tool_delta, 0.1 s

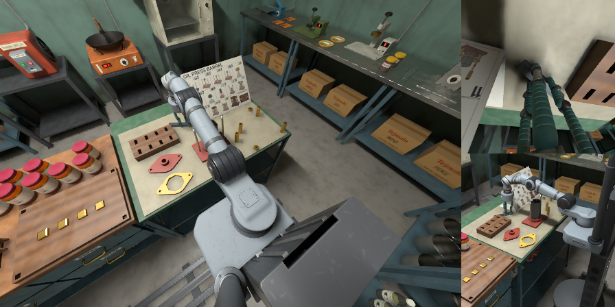R -290 718 710, -3 100 6, 3 6 -100, 42. Base. Camera 746, 0 83 55, 100 0 0

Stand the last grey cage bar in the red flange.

R504505501498501505498 B500500500
